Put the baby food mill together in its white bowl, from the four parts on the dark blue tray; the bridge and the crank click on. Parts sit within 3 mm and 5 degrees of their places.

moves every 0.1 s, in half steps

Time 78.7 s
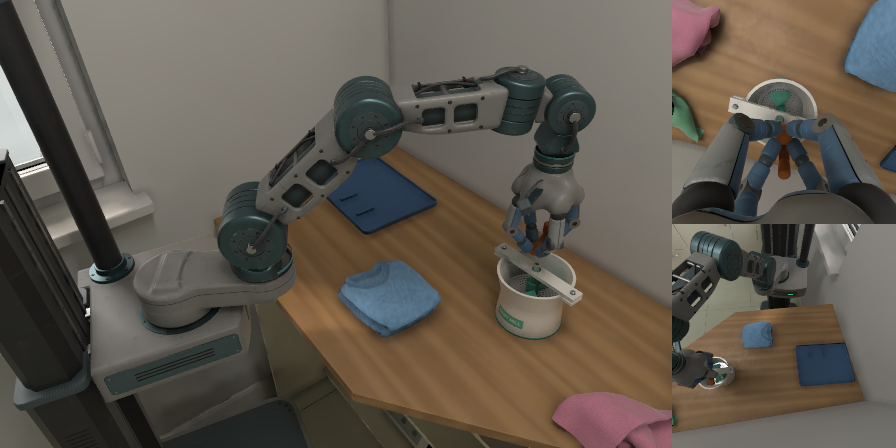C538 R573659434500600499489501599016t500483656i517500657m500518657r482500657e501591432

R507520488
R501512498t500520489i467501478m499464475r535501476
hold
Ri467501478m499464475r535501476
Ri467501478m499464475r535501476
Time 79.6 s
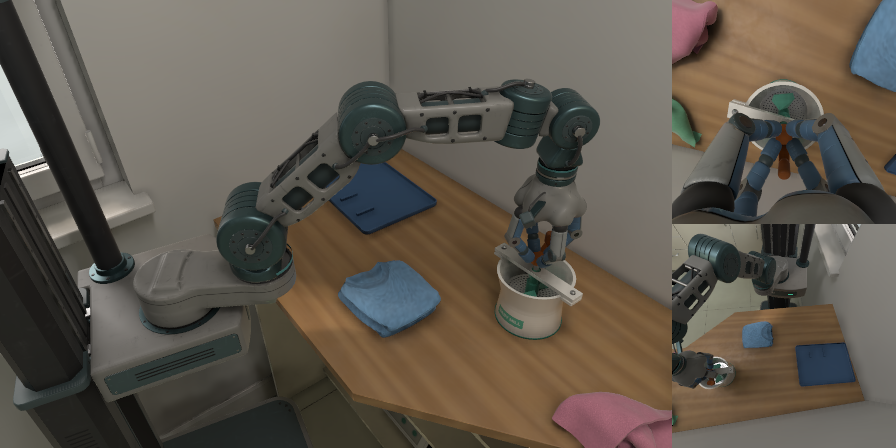C538 R574663433499600501489499599016t500483656i517500657m500518657r482500657e502593430

R500512500i467501478m499464474r535501475
R498510501i468501478m499464474r535501475
R498510501i468501478m499464474r535501475
R500510500i468501478m499464474r535501475
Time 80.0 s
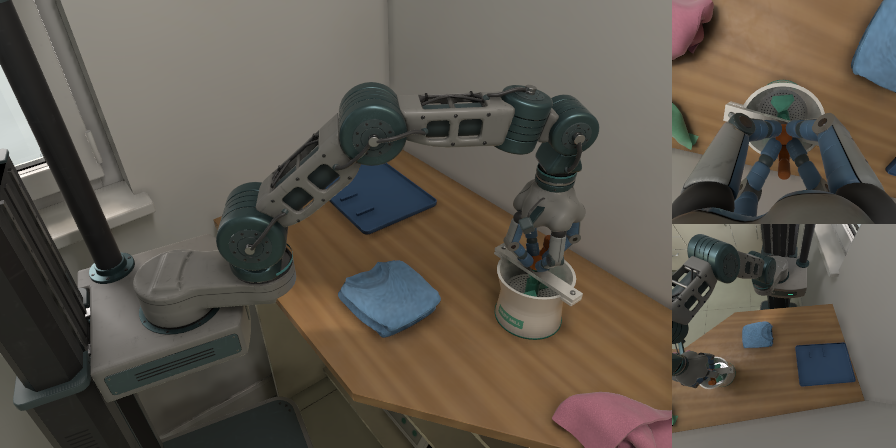C538 R574666433499600501489499599016t500483656i517500657m500518657r482500657e502593430

R500512500i468501478m499464474r535501475
R500510500i468501478m499464474r535501475
Ri468501478m499464474r535501475
R500502500i468501478m499464474r535501475
Ri468502478m499464474r535501475
R500504500i468502478m499464474r535501475
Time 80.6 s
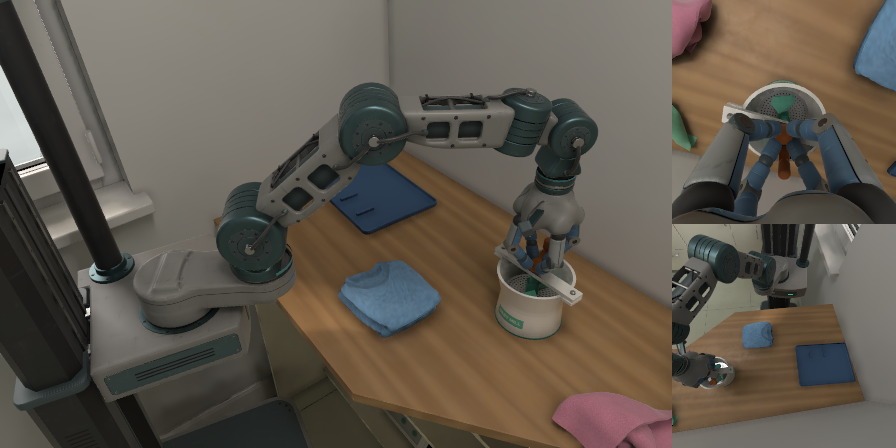C538 R574667433499600501489499599016t500483656i517500657m500518657r482500657e503593430

R500510500i468502478m499464474r535502475
R500520500i468502478m499464474r535502475
R500526500i468502478m499464474r535502475
R500532500i468502478m499464474r535502475
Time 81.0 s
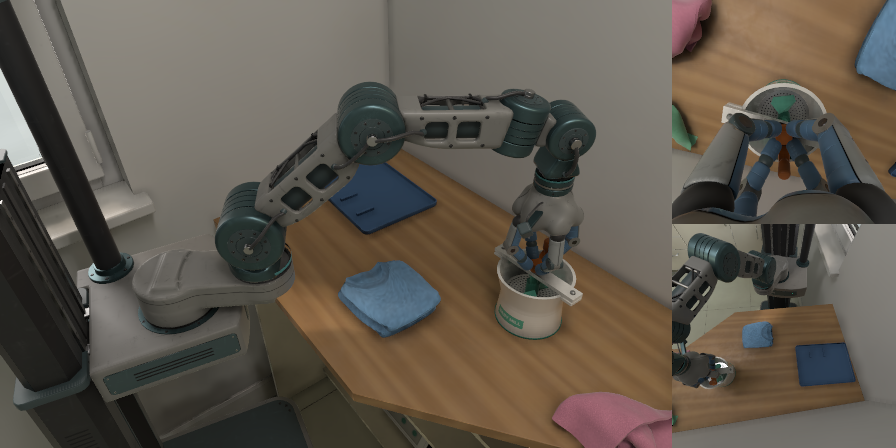C538 R574667433500600502489499599016t500483656i517500657m500518657r482500657e502593430

Rt500522487i467500477m500466476r534500477
hold
R500520500
R500508500
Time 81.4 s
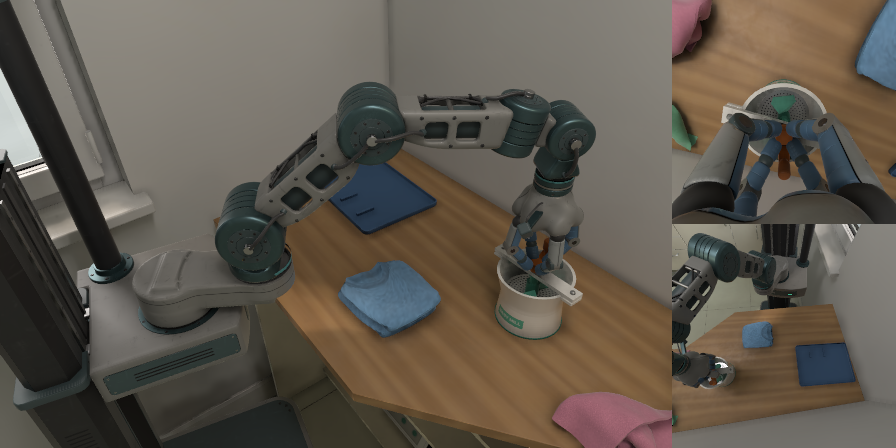C538 R574667433500600502489498599016t500483656i517500656m500518657r482500657e502593430

R500498500
R500490500
R500490500
hold
